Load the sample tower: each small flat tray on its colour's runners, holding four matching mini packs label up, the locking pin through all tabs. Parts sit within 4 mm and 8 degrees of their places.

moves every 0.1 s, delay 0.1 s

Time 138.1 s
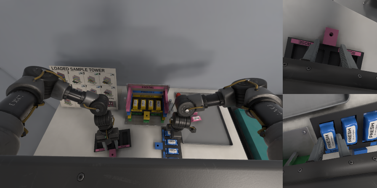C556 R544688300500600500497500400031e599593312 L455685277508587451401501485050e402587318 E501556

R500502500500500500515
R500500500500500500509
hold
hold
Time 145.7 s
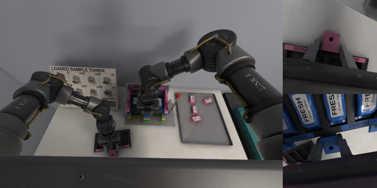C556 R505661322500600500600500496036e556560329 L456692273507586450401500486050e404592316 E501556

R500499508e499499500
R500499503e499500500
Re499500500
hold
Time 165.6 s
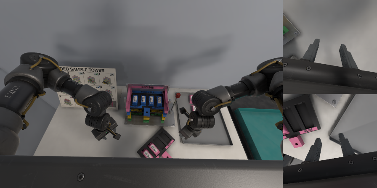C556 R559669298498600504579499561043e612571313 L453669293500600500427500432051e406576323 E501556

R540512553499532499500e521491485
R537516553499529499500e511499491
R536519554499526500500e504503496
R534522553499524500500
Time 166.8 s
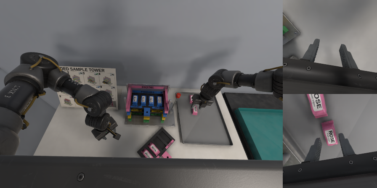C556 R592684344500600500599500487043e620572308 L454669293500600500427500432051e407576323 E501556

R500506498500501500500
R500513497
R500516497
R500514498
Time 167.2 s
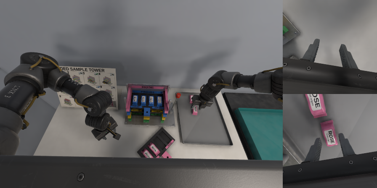C556 R592686343500600500599500486043e619574308 L453669293500600500427500432051e406576323 E501556

R500508499
R500503500500500500483
hold
hold
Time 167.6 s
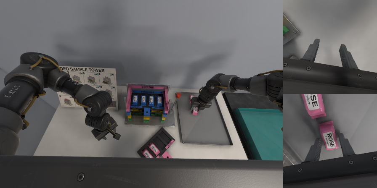C556 R592690342500600500599500486041e618577308 L453669293500600500427500432051e406576323 E501556

hold
R500498500
R500490500500500500494
R500481499
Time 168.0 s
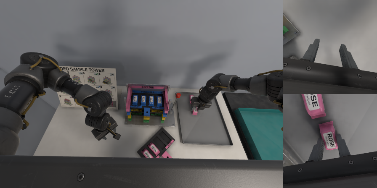C556 R592690342500600500599500486031e618577308 L453669293500600500427500432051e406576323 E501556

R498477494500504500500
R494479486499510500500
R488483472498521500500
R481487459498532499500e512497490
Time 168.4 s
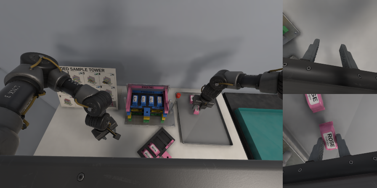C556 R590681339500600500597500476031e622572306 L453669293500600500427500432051e406576323 E501556

R475489452498539499500e509502491
R470491452498542499500e503506495
R465494455497542499500e497511500
R462495459497542500500e490512505
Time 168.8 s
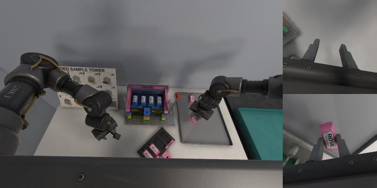C556 R580677320501600497570498429031e626573303 L453669293500600500427500432051e406576324 E501556

R457497461497542500500
R454499465498543499500
R452503468499542499500
R449505470500543500500
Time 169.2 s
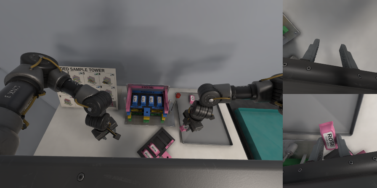C556 R562676304499600495518495402031e619579306 L453669293500600500427500432051e406576323 E501556

R448509472500543500500
R446512474501542499500e442523521
R446515477501541498500e431519522
R448515480502539497500e427516519
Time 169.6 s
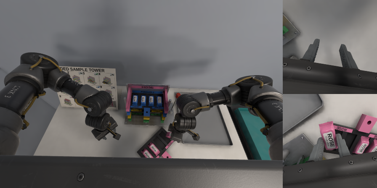C556 R540680293497600497460496409031e600590313 L453669293499600500427500432051e406576323 E501556

R459513484502531498500e438511512
R471510489501522498500e455507506
R487505495501512499500
R497502498
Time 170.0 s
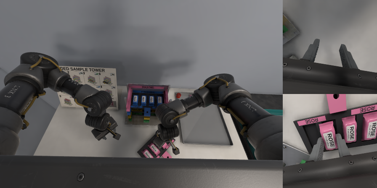C556 R526685287500600500427500431031e576595318 L454669293500600500427500432051e407576323 E501556

R501500500
hold
hold
R499505501
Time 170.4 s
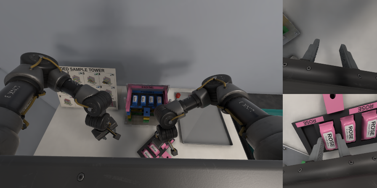C556 R525685287500600500426500433031e573596318 L453669293500600500427500432051e406576323 E501556

R500510501
R501512500
R501510500
R500506500
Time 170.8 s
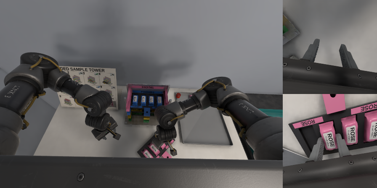C556 R525689287500600500426500433031e574598317 L453669293500600500427500432051e406576323 E501556

R499502500500499500515
R499500500500499500509
R500499500500500500500
hold
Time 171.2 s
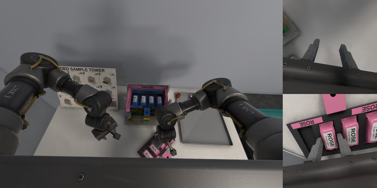C556 R525690287500600500427500432040e575599316 L454669293500600500427500432051e407576323 E501556

R500499499
R500493499
R500487500
R500487501
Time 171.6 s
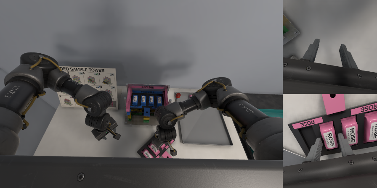C556 R525688287500600500426500432040e574598316 L453669293500600500427500432051e406576323 E501556

R500489501500499500500
R506489502500495500500
R515486506500490501503
R530483514500480501500
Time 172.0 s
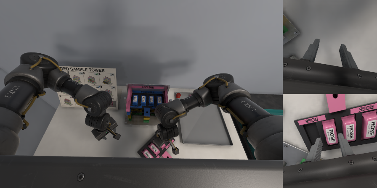C556 R527683288500600500430500429040e575595318 L454669293500600500427500432051e407576323 E501556

R542482521499471502500
R550483526499465502500e564466493
R552484528499463502500
R552486532500462502500
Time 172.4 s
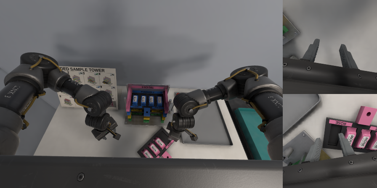C556 R544676297497600499465498406043e595584318 L453669293500600500427500432051e406576323 E501556

R549489534499462501500
R547493537499462501500
R545496541500462501500
R542501546501463500500e515482493
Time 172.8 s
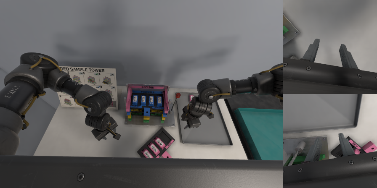C556 R564672312497600496518496402043e617572310 L453669293500600500427500432051e406576324 E501556

R539506550501463499500e505485500
R534509553501464499500e495491506
R530512553501466500500e488497510
R527514555502467500500e481500514
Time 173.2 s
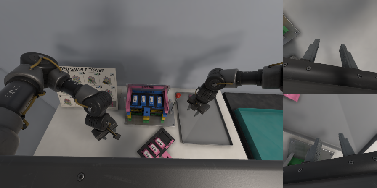C556 R579675333499600495564497423043e620566309 L453669293500600500427500432051e406576323 E501556

R524515555503468500500
R521516555503470500500
R519517552502472500500e468519513
R513514542502478500500e470520511
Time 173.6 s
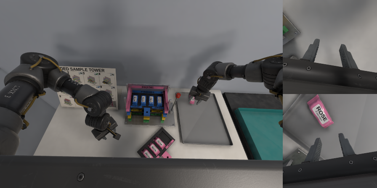C556 R589681355500600498591499458043e610568315 L453669293500600500427500432051e406576323 E501556

R508510528502485500500e478517507
R503505513502492499500
R501502504
hold
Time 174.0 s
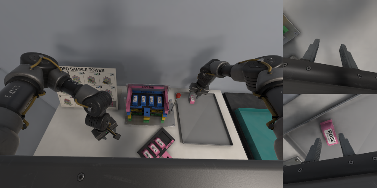C556 R592684365500600499597500476043e601574318 L454669293500600500427500432051e407576323 E501556

R500500499500500500500
hold
hold
R500505500500497500500
